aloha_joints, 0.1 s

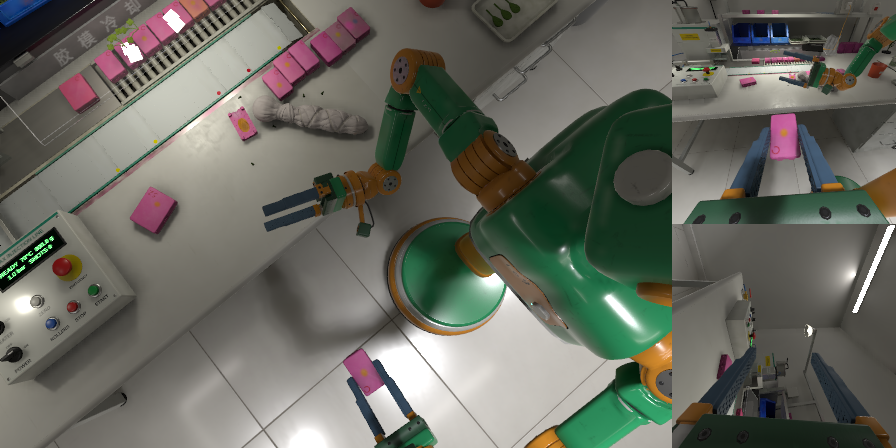R joints -46 62 -12 118 94 69 49, 356 -360 178, 94 -30 17, -19 -3 98, 80. L joints 51 14 -27 78 90 -89 129, 398 -46 212, -11 -87 -47, -99 8 9, 39. Torso joints 763. Camera 354 -160 1004, -10 -14 -99, -77 64 -1
[0.883, 0.238, -0.466, 1.358, 1.574, -1.556, 2.251, 0.49, -0.796, 1.088, -0.204, 2.052, 1.647, 1.204, 0.856, 1.00, 0.763]

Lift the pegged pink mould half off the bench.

[0.823, 0.329, -0.453, 1.477, 1.618, -1.640, 2.152, 0.37, -0.774, 0.997, -0.140, 2.040, 1.824, 1.235, 1.060, 1.00, 0.764]
